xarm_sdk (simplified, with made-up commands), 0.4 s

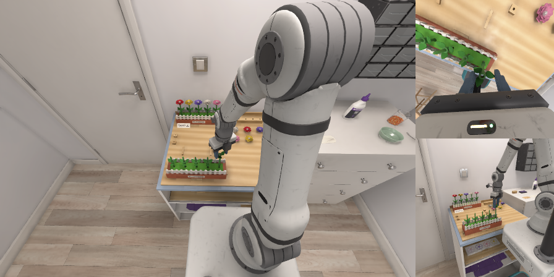R 403 102 183, -1 0 -100, 51 -86 -1, 44. Base. Head 2 51. Camera -1 152 793, 63 2 -78, 3 -100 0
arm.set_servo_cartesian([403.3, 101.9, 183.1, -179.6, 0.5, 30.9])
arm.set_gripper_position(336)
base.move(0.0, 0.0, 0.0)
head.move(1.8, 51.0)

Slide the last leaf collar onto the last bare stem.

arm.set_servo_cartesian([399.7, 100.3, 157.5, -179.6, 0.6, 30.9])
arm.set_gripper_position(316)
base.move(-0.1, 0.0, 0.0)
head.move(1.6, 50.9)
